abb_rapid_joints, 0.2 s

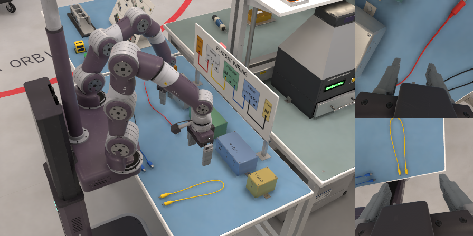R joints 29 2 -5 133 0 51 -29, 291 -316 316, 0 0 -100, 0 -100 0, 94. L joints 7 30 28 98 -1 25 -69, 427 237 100, -2 1 -100, -89 -46 2, 51. Torso joints 793. Base. Camera -223 -1150 1349, 34 66 -67, 90 -45 1
T_ROB_R: MoveAbsJ [29.0,2.1,-5.4,132.8,-0.2,50.5,-28.9], vmax, fine, tool0;
T_ROB_R: g_MoveTo 94.0;
T_ROB_L: MoveAbsJ [7.2,30.1,28.3,98.0,-1.1,24.8,-68.7], vmax, fine, tool0;
T_ROB_L: g_MoveTo 51.3;
Set_torso [793.4];
Set_base [0.0,0.0,0.0];

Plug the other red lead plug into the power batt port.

T_ROB_R: MoveAbsJ [29.1,2.1,-5.4,132.8,0.0,50.5,-29.1], vmax, fine, tool0;
T_ROB_L: MoveAbsJ [-2.5,29.3,29.2,99.2,1.5,23.6,-73.9], vmax, fine, tool0;
T_ROB_L: g_MoveTo 54.3;
